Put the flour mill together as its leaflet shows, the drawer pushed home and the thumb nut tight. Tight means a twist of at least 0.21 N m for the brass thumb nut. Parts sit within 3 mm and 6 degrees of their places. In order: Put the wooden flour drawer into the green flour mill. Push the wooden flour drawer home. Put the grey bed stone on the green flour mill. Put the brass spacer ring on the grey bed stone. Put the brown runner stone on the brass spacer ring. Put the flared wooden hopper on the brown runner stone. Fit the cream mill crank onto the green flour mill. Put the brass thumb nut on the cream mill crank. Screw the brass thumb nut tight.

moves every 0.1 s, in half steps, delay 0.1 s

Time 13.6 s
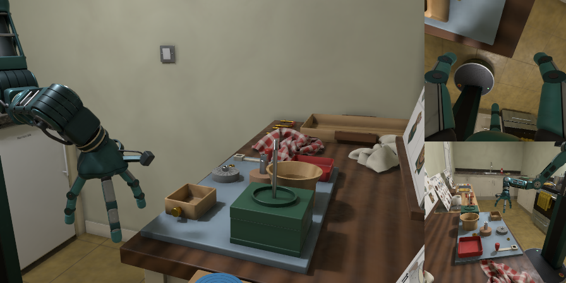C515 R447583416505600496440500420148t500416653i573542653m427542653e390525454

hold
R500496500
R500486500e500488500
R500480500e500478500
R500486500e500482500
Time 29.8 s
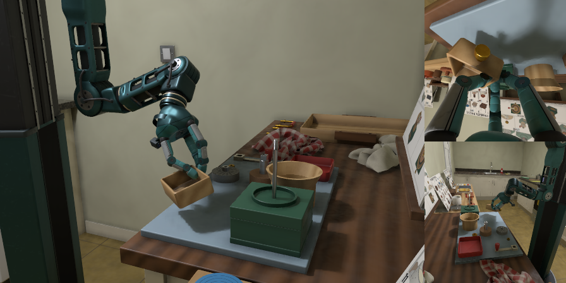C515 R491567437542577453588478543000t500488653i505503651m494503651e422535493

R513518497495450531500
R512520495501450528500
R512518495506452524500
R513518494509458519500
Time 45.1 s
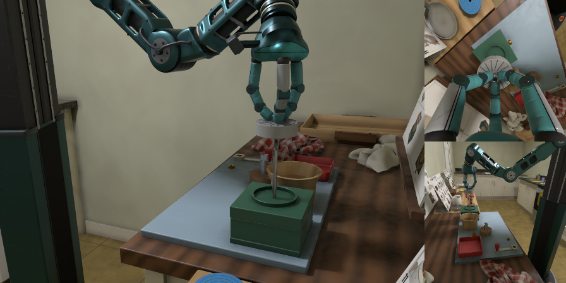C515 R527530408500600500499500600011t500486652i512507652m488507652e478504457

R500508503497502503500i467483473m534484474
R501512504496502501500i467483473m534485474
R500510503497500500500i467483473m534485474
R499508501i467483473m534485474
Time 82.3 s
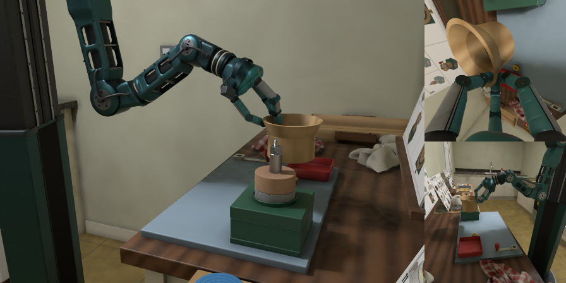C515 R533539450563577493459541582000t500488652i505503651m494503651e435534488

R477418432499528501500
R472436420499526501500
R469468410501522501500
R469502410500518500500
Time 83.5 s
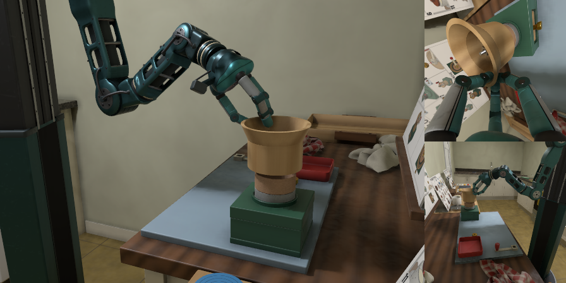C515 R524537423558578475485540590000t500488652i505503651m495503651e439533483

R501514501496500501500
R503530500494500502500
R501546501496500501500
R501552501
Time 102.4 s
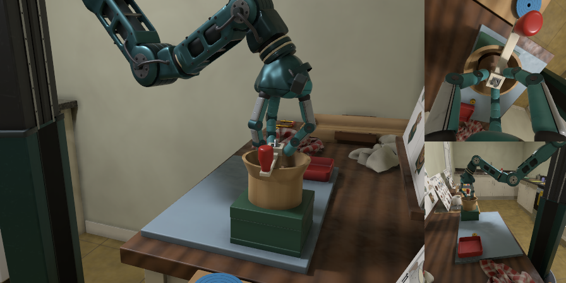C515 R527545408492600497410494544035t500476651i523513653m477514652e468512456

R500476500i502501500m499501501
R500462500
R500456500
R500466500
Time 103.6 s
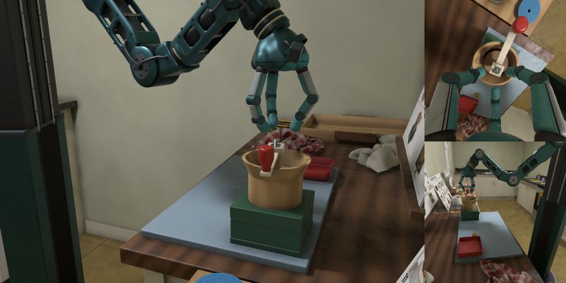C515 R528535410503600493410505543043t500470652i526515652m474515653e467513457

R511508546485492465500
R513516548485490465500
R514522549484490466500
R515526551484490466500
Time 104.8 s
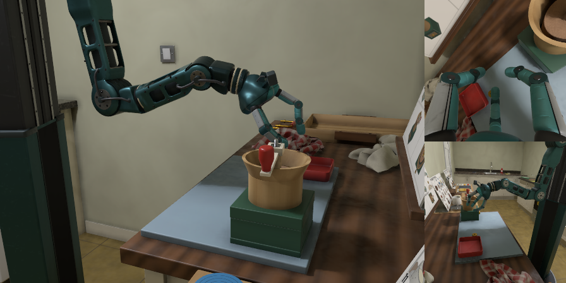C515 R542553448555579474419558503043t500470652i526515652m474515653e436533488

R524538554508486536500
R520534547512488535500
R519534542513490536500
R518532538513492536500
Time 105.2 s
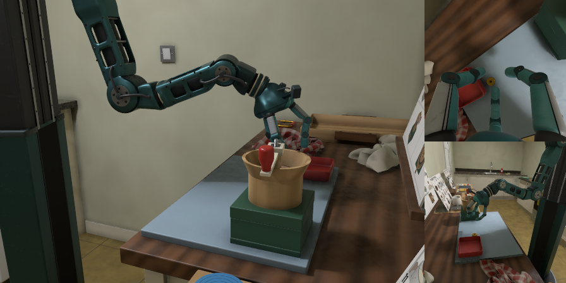C515 R546562460536592482407536495043t500470652i526515652m474515653e447531486

R519532537515492535500
R518534532516492534500
R514534528516494534500
R507534517511496522500
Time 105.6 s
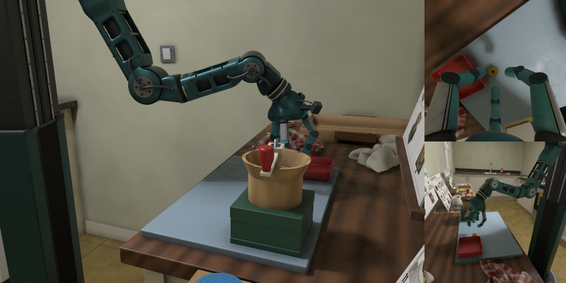C515 R550570469512599494401511491043t500470652i526515652m474515653e462525484

R504532507506498510500
R500520503
R500506500501500501500
hold
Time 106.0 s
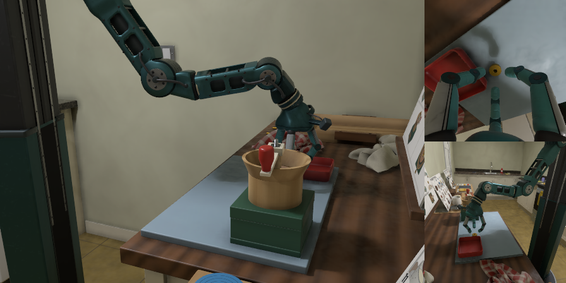C515 R550576471500600499401500490043t500470652i526515652m474515653e468521483

hold
R500514500
R501528499
R500536500
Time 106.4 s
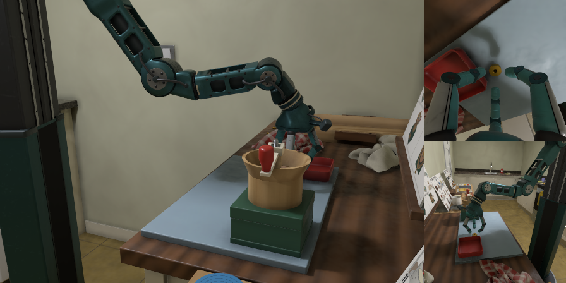C515 R550577471500600500401500490043t500470652i526515652m474515653e468521483

R500534500
R500528500
R500520500
R500510500
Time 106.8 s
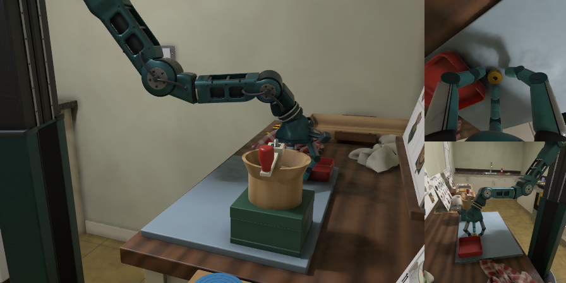C515 R550584471500600500401500490043t500470652i526515652m474515653e469521483

hold
hold
Rt500503500i498499500m503498500
Rt500505500i497498500m505497500
hold
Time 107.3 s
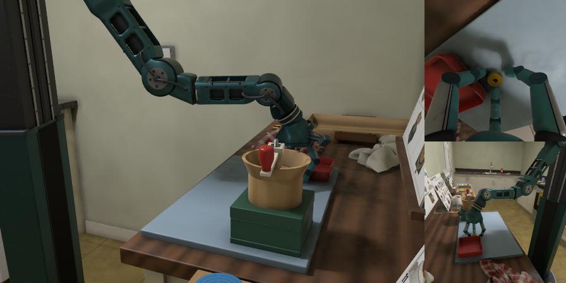C515 R550586471500600500401500490040t500472652i525514652m475514653e469521483

Rt500505500i497498500m505497500
Rt500505500i497498500m505497500
Rt500505500i497498500m505497500
Rt500505500i497498500m505497499
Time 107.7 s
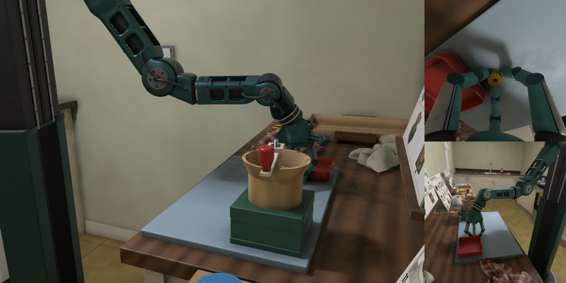C515 R550586471500600500401500490029t500478652i521512652m481511653e469521483

Rt500499500i497498500m501500499
Ri496498500
Rt500507497i494497497m508495496
Rt500518492i482490490m521488489
Rt500523489i476486485m527485484
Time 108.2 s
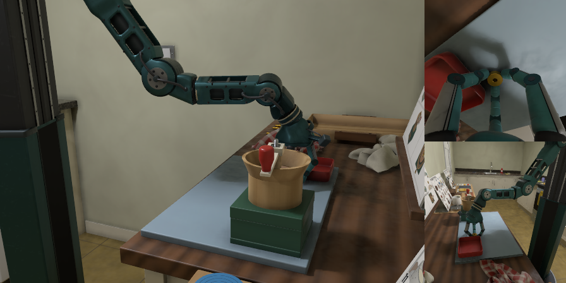C515 R550586471500600500401500490026t500478652i518511652m482510652e469521483

R500500500
Ri478487486
Rm524486485
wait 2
R500488500
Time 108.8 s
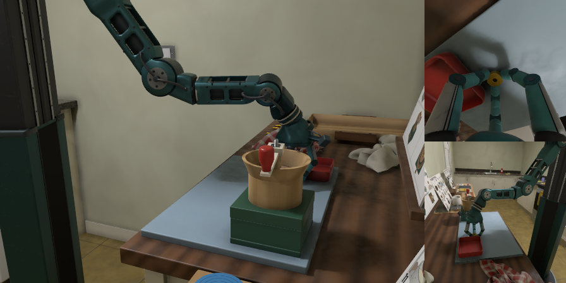C515 R550586471500600500401500490022t500480652i517510651m484509652e469521483

R500472497
R497450487500496500500
R489432472500492500500
R480422451500484500500t500524487i476486484m527484482
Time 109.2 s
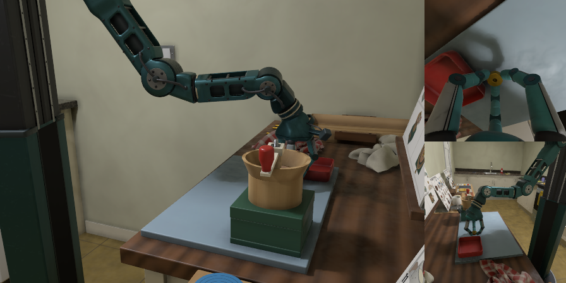C515 R550580470500600500401500489022t500480652i517510651m484509652e468521483

R473422430500478500500t500527485i473484481m530483478
R469426420500474500500t500529483i470482478m533481475
R468430416501472501500
R468432413501468501500
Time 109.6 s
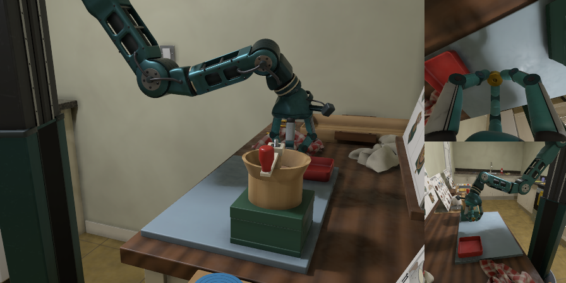C515 R545564457501600499403501475021t500480652i517510651m484509652e467520476

R470432412500466500500
R467436412499468501500
R466438410500468503500
R464440409501468501500
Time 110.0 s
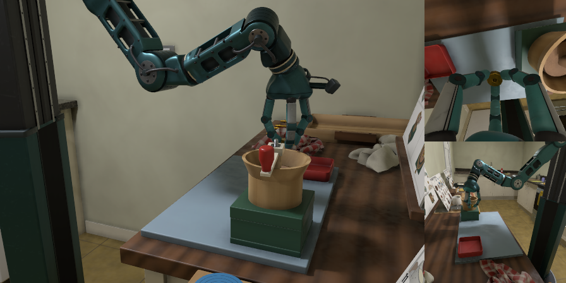C515 R538550439501600499412501453021t500480652i517510651m484509651e469515464

R464444409501472501500
R466450407500476500500
R467458412500478500500i471482479
R473482433500484503500
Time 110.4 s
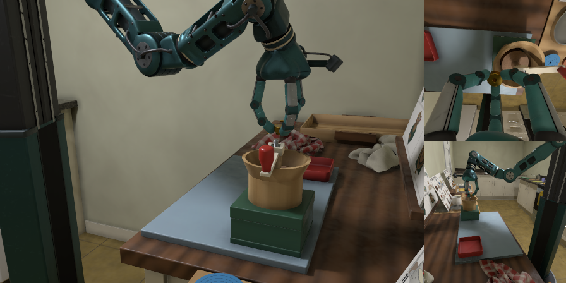C515 R531538419501600500424501435021t500480652i517510651m484509651e471504449

R483502456500492503500
R493508480
hold
R501500501499500499500
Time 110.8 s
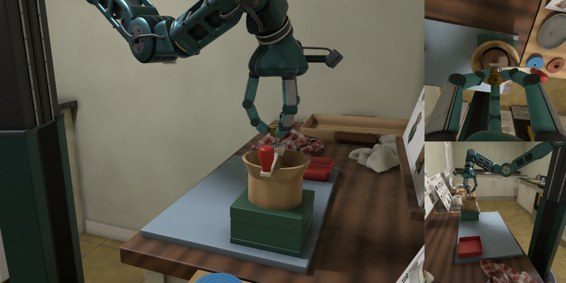C515 R527537408500600500429500429021t500480652i517510651m484509651e471498442

Rt500530482i471482479
Ri471482479
Ri471482479
R499502501i471482479
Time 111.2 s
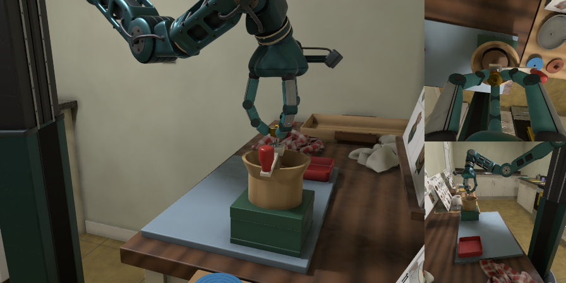C515 R527537408500600500429500429021t500480652i517510651m484509652e471498442

R499506501i471482479
R500508500i472482479
R500510500i472482479
R500510500i472482479
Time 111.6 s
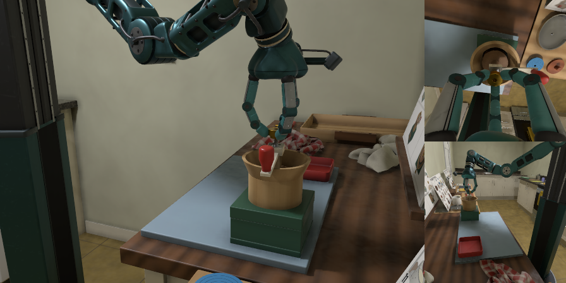C515 R527538408500600500429500429021t500480652i517510651m484509652e471499442

R500510500i472482479
Ri472482479
Ri472482479
Ri472482479
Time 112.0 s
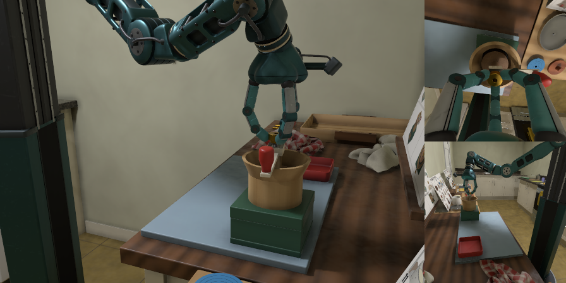C515 R527540408500600500429500429021t500480652i517510651m484509652e470499442

Ri472482479
Ri472482479
R500502500i472482480
R500506500500504500500i472481480
R499506501500532500500i472481480
R500502500500562500500i472481479
R500504500500576500500i472481479
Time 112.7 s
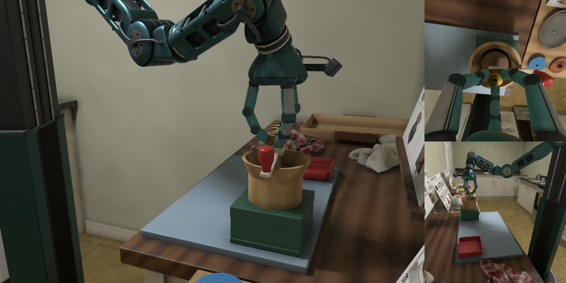C515 R527540408501600500423500436021t500480652i517510651m484509651e470501443

R500504500500578500500i472481479
R501502501499580501500i472481479
R501504501499580501500i472481480
R501504501500580500500i472481480
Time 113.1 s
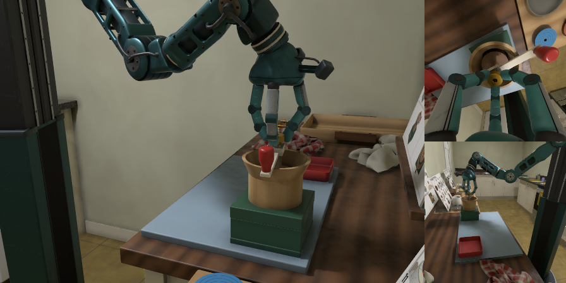C515 R527540409500600500401500487021t500480652i517510651m484509652e466508449

R500504500500574500500t500523488i478485486m526485483
R500504500499546501500t500508497i492495497m509495496
R500504500499518501500t500499500i501500500m499500500
Rt500499500
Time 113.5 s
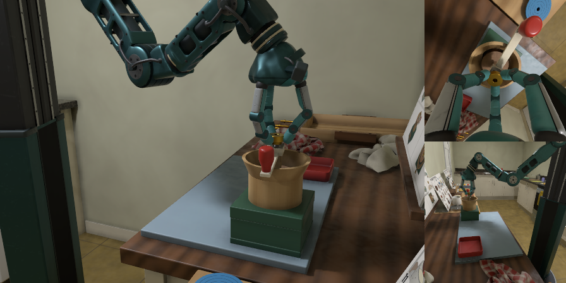C515 R527540409501600500406501534022t500480652i517510651m484509652e466512454

R500504500t500499500i501501500m499501500
Rt500498500i502501500m499501500
Rt500495500i505503500m494503500
Rt500492500i507504501m492505500
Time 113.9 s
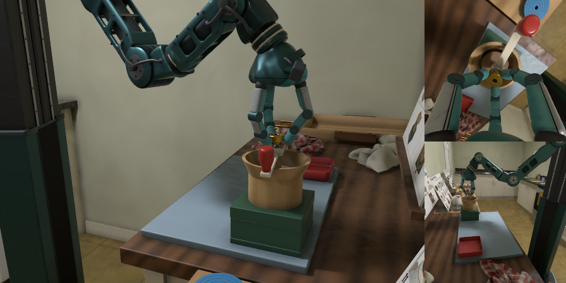C515 R527541409500600500407500536027t500477653i519511652m482511652e466512455

Rt500495500i505503501m494504500
hold
R500500500500498500500
R500500500500482500500
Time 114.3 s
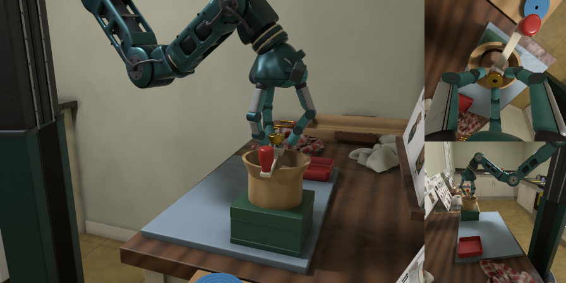C515 R527541409500600500407500536041t500471653i525514652m475515652e466512455

R500498503500470500500
R492494518500476500500
R484492533
R478494530
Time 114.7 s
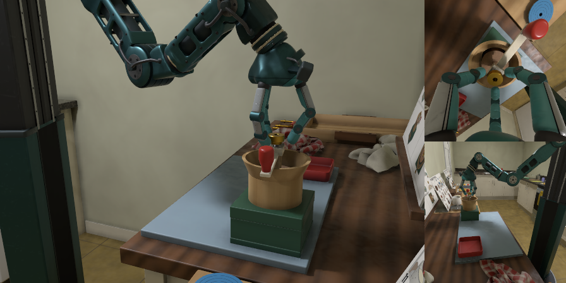C515 R527540410500600499402500522042t500471653i525514652m475515652e466512454

R479496513
R491498490
R497502473
R496502466t500503499
